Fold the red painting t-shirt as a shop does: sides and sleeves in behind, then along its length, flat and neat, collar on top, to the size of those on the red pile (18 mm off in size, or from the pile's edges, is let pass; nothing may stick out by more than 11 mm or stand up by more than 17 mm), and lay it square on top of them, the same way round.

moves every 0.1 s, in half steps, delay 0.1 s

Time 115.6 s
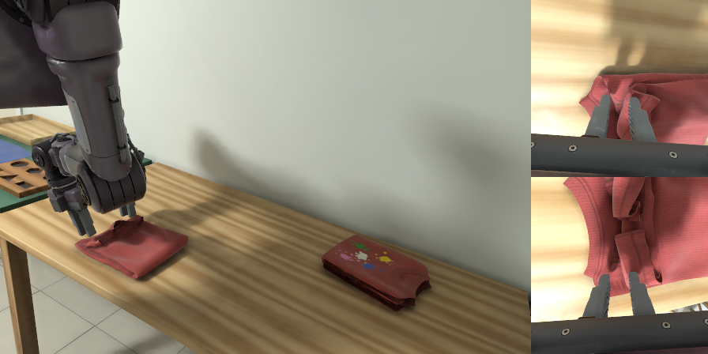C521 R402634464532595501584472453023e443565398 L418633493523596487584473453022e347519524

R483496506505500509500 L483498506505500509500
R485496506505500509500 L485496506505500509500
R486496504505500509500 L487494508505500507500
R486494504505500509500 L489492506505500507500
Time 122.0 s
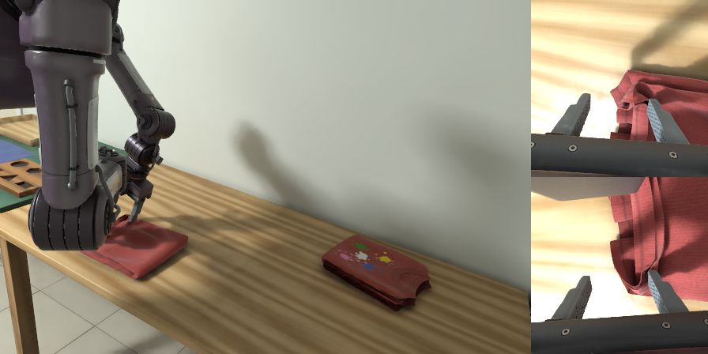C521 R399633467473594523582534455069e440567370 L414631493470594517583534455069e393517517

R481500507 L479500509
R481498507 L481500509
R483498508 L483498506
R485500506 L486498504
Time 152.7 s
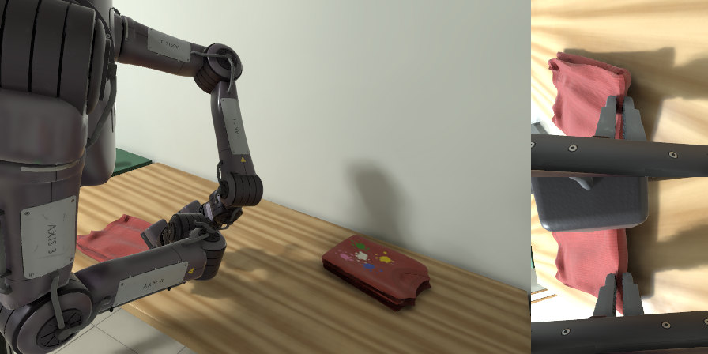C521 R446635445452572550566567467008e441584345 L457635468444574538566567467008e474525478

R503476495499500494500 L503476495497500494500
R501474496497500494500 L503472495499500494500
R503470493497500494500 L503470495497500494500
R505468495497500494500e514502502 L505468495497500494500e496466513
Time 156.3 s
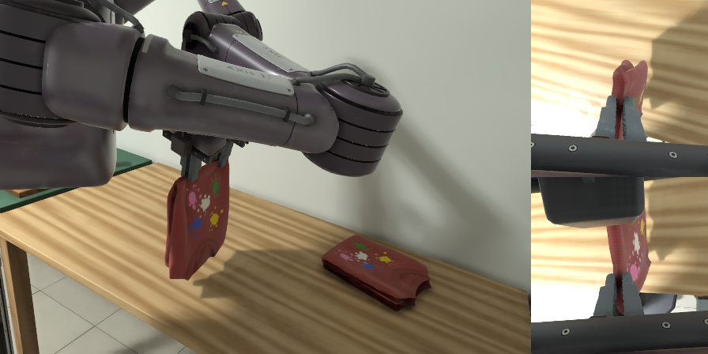C521 R470573432489593536586527457007e524520353 L481573455482596523586527457007e453468488

R503490495500500498500e503478492 L503490495500500498500e494484489
R501494496e503488493 L501494496e499492492
Le502498498
hold
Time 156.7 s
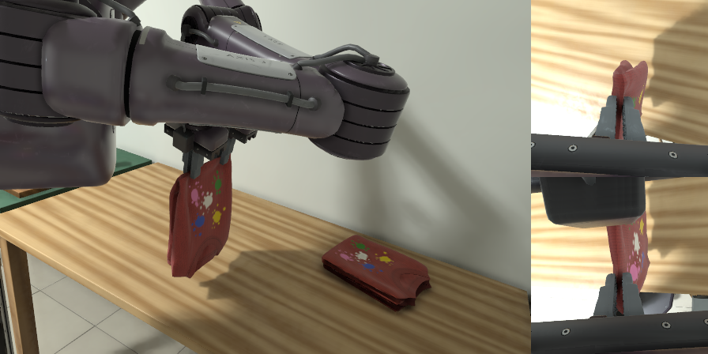C521 R471571431490593536586526457007e524515352 L482571455483596523586526457007e451465485

hold
hold
hold
hold
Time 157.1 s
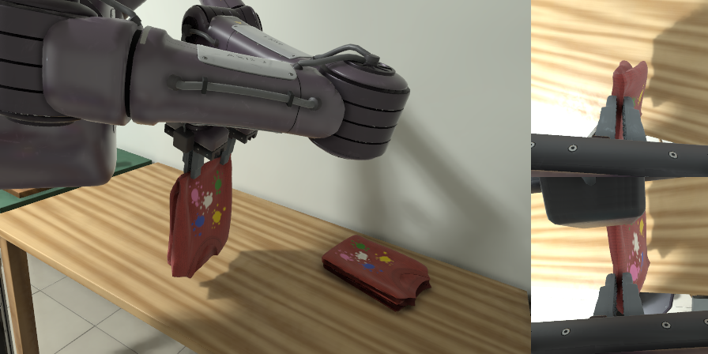C521 R471571431490593536586526457007e524515352 L482571455483596523586526457007e452465485

L496500499
hold
hold
hold
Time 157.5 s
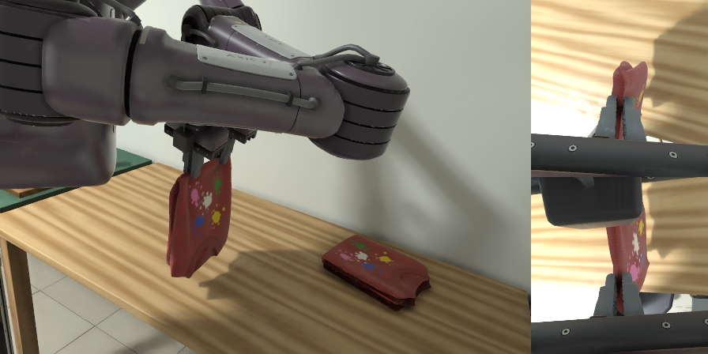C521 R471571431490593536586526457007e524515352 L482572455483596523586526457007e451465485

hold
hold
hold
hold
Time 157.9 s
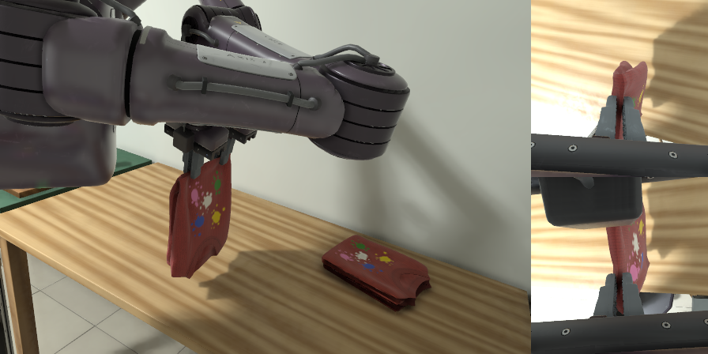C521 R471571431490593536586526457007e524515352 L482572455483596523586526457007e451465485

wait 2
B501501500
B508506500
B519514500
B530522500
L506504511 B536527501
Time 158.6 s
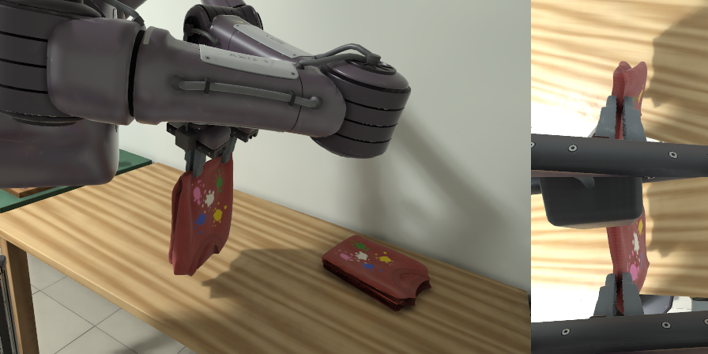C521 R472571434491593537586526457007e527515356 L484571457483596524586526457007e454465489

B540529501
B539529501
B533525500
B524518500
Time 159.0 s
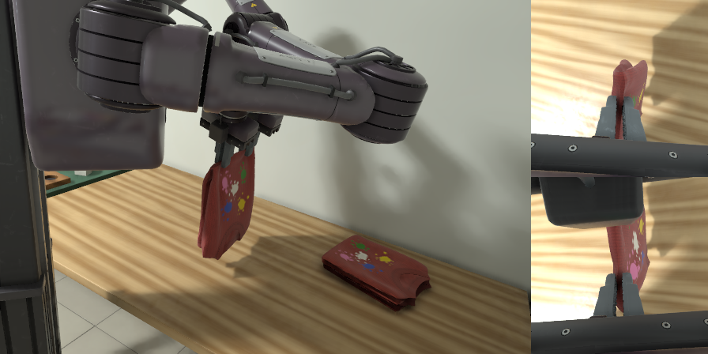C521 R485572454490593535586526457007e538515374 L496572478482596523586526457007e465465507

B513510500
hold
hold
hold
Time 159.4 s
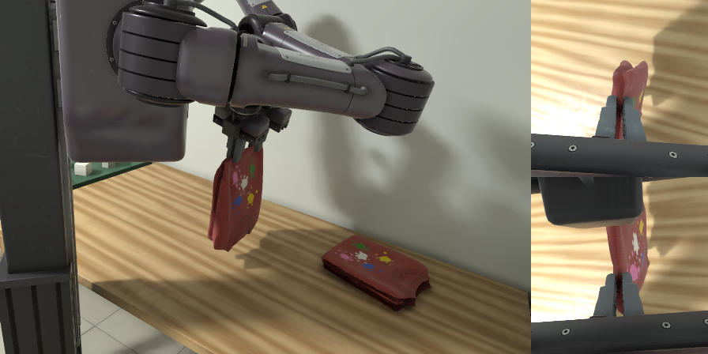C521 R489572462490593536586526457007e543515382 L500572485483596523587526457007e469465515

hold
hold
hold
hold
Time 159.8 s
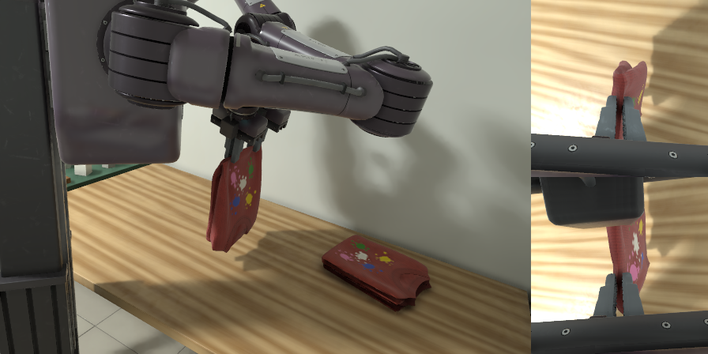C521 R489571460490593536586526457007e542515382 L500571484483596523587526457007e469465515

hold
hold
hold
hold
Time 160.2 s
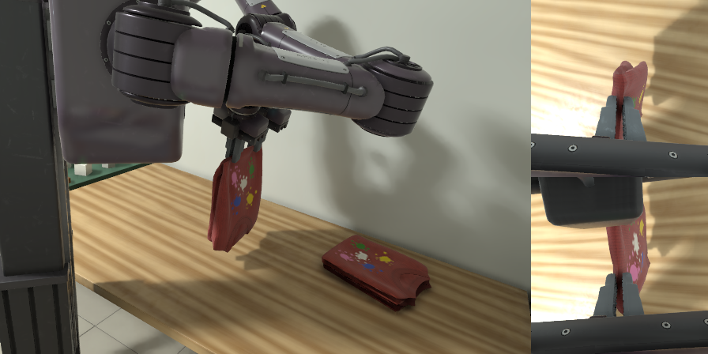C521 R489571461490593536586526457007e542515382 L500571484483596523587526457007e469465515

hold
hold
hold
hold
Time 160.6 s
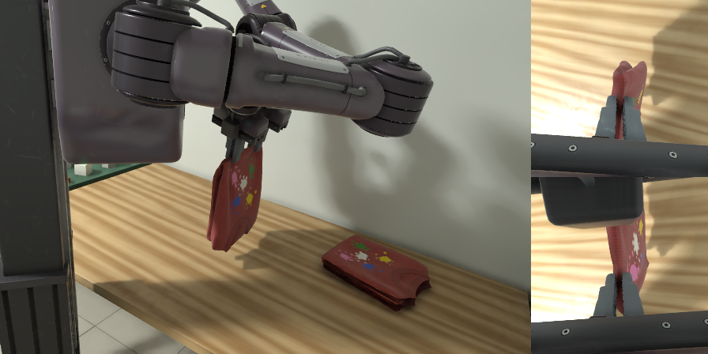C521 R489571461490593536586526457007e542515382 L500572484483596523587526457007e469465515

hold
hold
hold
hold
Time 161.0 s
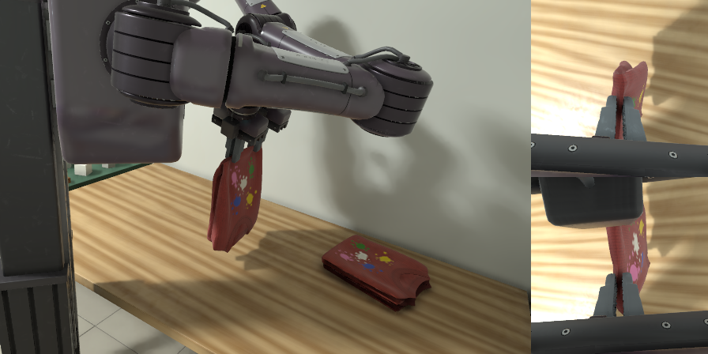C521 R489571461490593536586526457007e542515382 L500571484483596523587526457007e469465515

hold
hold
hold
hold
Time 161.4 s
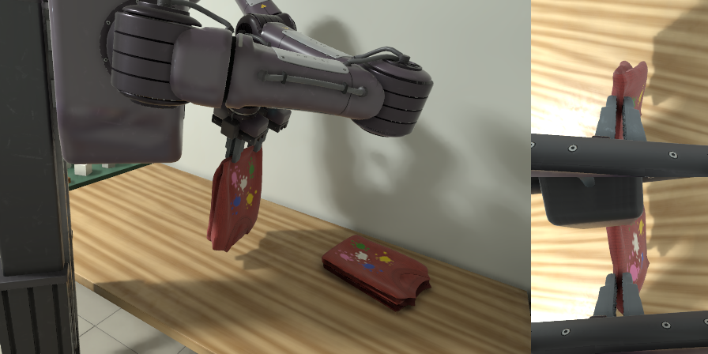C521 R489571461490593536586526457007e542515382 L500572484483596523587526457007e469465515

hold
R505498503500500498500e502492498 L507498503
R514496510e502478498 L517496508498502498500
R524496515497502496500e502466502 L528494512497504496500
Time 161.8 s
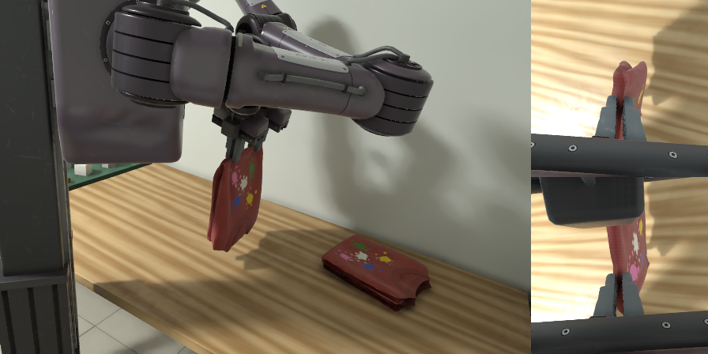C521 R489571461491593536587525457007e542514382 L501571485483596523587526457007e469465515

R533494518497504494500e498454502 L537494517497504494500
R542492522497506492500e497444505 L546492522497504490500e498502502
R550490525497506490500e493442509 L554490525497504490500
R556490526497506490500e491454511 L560490524497506490500
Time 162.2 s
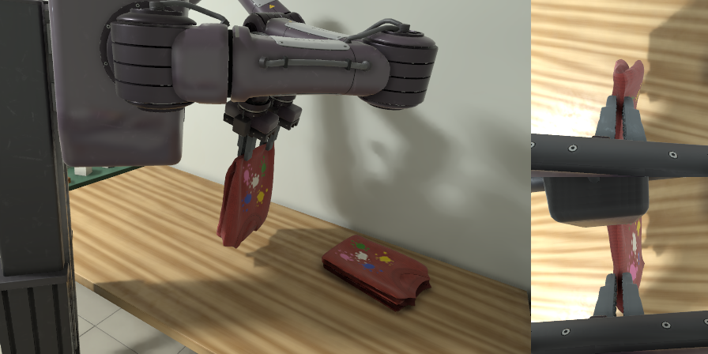C521 R497570466495594534586521454007e542504383 L509570489487597521586521454007e468465516

R558494524497506490500e491460509 L564494521496508488500
R560492522496506488500e489456510 L565492519496506488500
R559492520494506489500e490468514 L565492517494506489500
R559492516494508489500e492484513 L563492515494508489500e515524508
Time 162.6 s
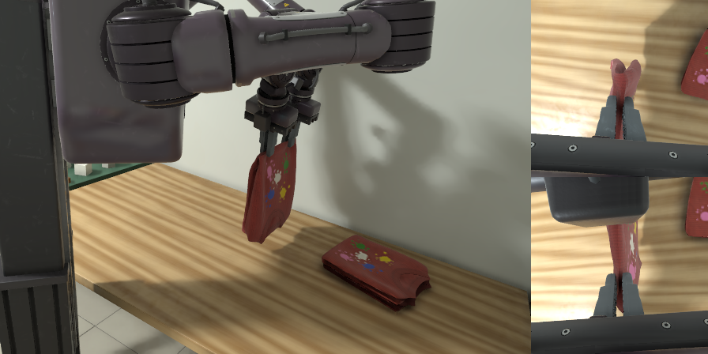C521 R510569472504595531585513449007e540494386 L524569494496598518585513449007e469465516

R559492514496508488500e492484513 L564492513496508488500e520528509
R562496513494506489500e488470514 L566496511496506488500
R564494511494506489500e484468518 L570496506494506487500e522524499
R564494509494508489500e488480516 L571494504494508487500e524532501
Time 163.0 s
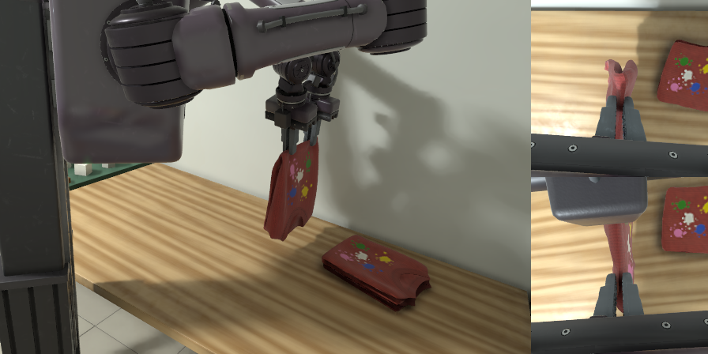C521 R524568476514596526583503445007e537488389 L539568498504599514583504444007e472470517

R566494507494508489500 L571494502494508489500
R567494503494508489500 L570494498494506489500
R566496495494506489500 L570494494492506487500
R561496489492504487500 L567496487492506487500
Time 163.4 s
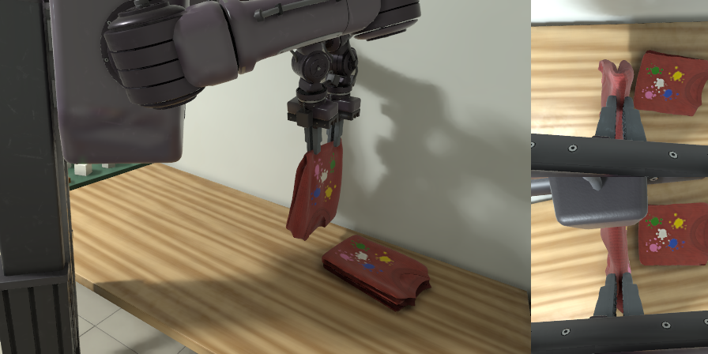C521 R539567478523595521580494440007e535485392 L555567499513599509580494440007e478475515

R559498486492504487500e492490513 L562498483492504487500
R556498480492504489500e487478510 L557498478492504487500
R553496476492504489500e487478508 L553498474492502489500
R545496475492502489500 L545498473492502489500
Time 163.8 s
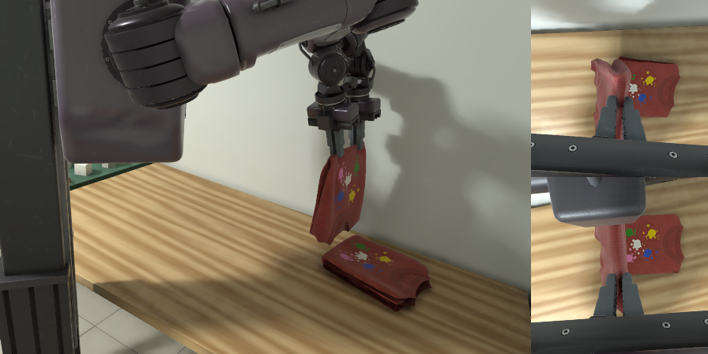C521 R553567475532594514577483438007e533482394 L570567496523597502577483438007e483479512

R537498477493500491500 L537496477495502491500
R527498480495502495500 L528498482495500493500
R518498483497502496500 L518498485
R507498491 L507498491
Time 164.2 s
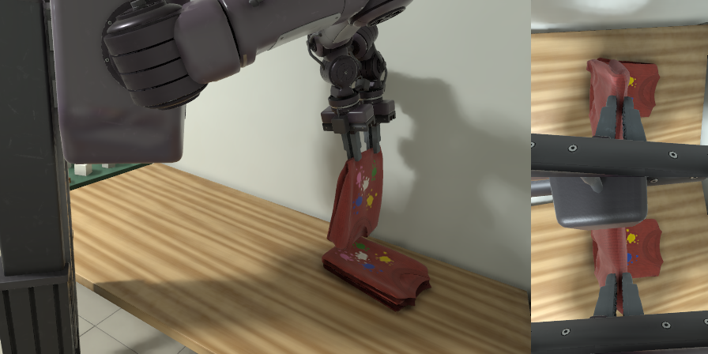C521 R562567471538592509575476438007e532480394 L579567491529596497575475438007e486482509

R499498496500500498500 L499498496500500498500
hold
hold
hold
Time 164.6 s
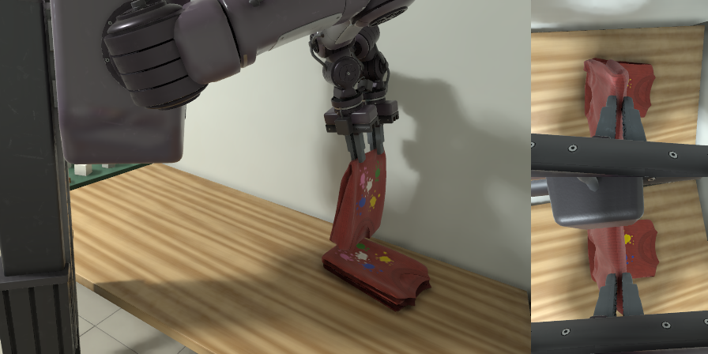C521 R564567470539592508574474438007e533480394 L580567490530595496575474439007e487483509

hold
hold
hold
hold
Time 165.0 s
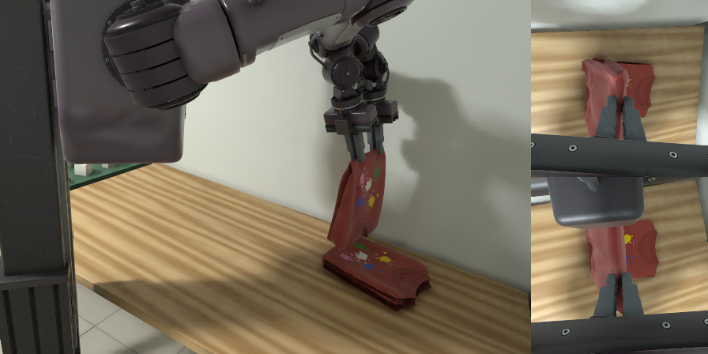C521 R564567470539592508574474438007e533480394 L580567490530595496575474439007e487483509

hold
hold
hold
hold
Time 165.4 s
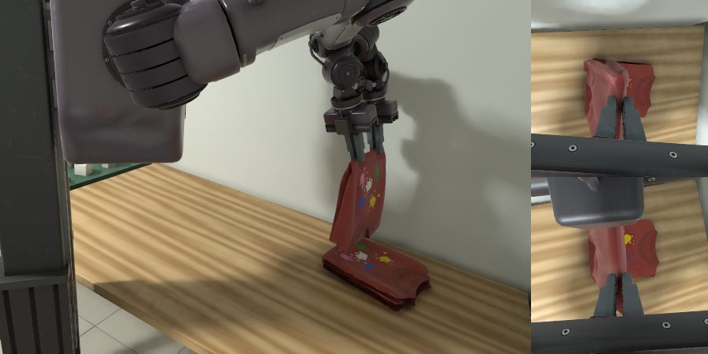C521 R564567470539592508574474438007e533480394 L580567490530595496575474439007e487483509

hold
hold
hold
hold
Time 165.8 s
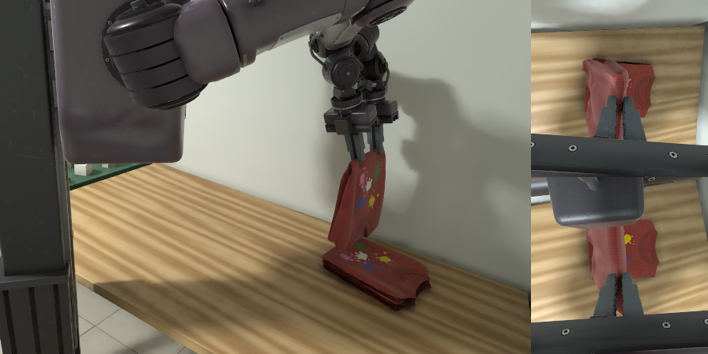C521 R564567470539592508574474438007e533480394 L580567490530595496575474439007e487483509

hold
hold
R501498494498500498500 L503498495498502498500
R509500489495500497500 L509498491497502496500
R516500484495500495500 L514498484495500495500
